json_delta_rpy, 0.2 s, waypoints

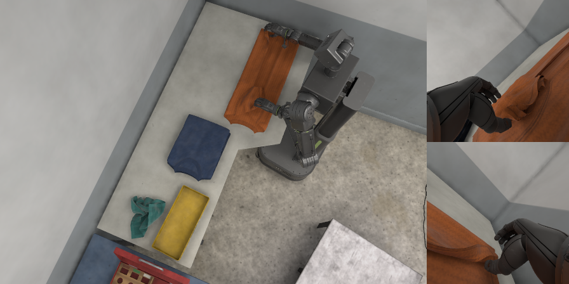R 512 -360 841, 57 -2 -82, 82 -3 57, 41, tips 12 12 104, 18 66 106, 3 66 105, -10 66 102, -23 67 92. L 307 104 856, 57 0 -82, -82 0 -57, 42, tips 13 -12 104, 18 -66 105, 3 -65 105, -10 -66 102, -23 -68 92. Base. Camera 67 918 2825, 17 -22 -96, -85 -53 -3

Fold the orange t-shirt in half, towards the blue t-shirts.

{"right": {"position": {"x": -4.6, "y": -1.0, "z": 1.6}, "rotation": {"roll": 0.0, "pitch": 0.5, "yaw": 0.0}, "thumb": {"thumb_x": 0.1, "thumb_y": 0.0, "thumb_z": 0.0}, "index": {"index_x": -0.3, "index_y": 0.1, "index_z": -0.7}, "middle": {"middle_x": 0.0, "middle_y": -0.4, "middle_z": 0.4}, "ring": {"ring_x": 0.1, "ring_y": 0.2, "ring_z": -0.1}, "little": {"little_x": -0.5, "little_y": -0.7, "little_z": -0.5}}, "left": {"position": {"x": -5.4, "y": -1.0, "z": 0.9}, "rotation": {"roll": -0.5, "pitch": 0.6, "yaw": 0.3}, "grip": 0.50, "thumb": {"thumb_x": -0.2, "thumb_y": -0.6, "thumb_z": 0.0}, "index": {"index_x": 0.1, "index_y": 0.4, "index_z": 0.0}, "middle": {"middle_x": 0.1, "middle_y": -0.1, "middle_z": 0.6}, "ring": {"ring_x": -0.1, "ring_y": 0.4, "ring_z": 0.4}, "little": {"little_x": 0.1, "little_y": -0.1, "little_z": 0.3}}, "base": {"forward": -0.3, "left": -0.1, "turn_left": 0.0}}
